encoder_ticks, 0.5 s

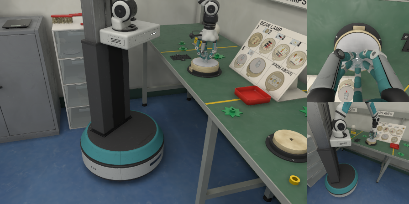R joints -17 22 115 0 43 -72, 511 143 889, 0 0 -100, 1 100 0, 24, tips 0 -21 146, 20 -8 146, 10 17 146, -12 15 146, -21 -6 147. Torso joints 631. Base. Camera 1034 -1137 1387, -48 71 -51, 82 57 2
1850,2297,3359,2051,2535,1227,24,0,-21,146,20,-8,146,10,17,146,-12,15,146,-21,-6,147,631,0,0,2048

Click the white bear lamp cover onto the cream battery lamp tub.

1850,2297,3359,2051,2535,1226,64,0,-41,147,40,-12,146,24,33,147,-24,32,146,-39,-13,147,631,0,0,2048
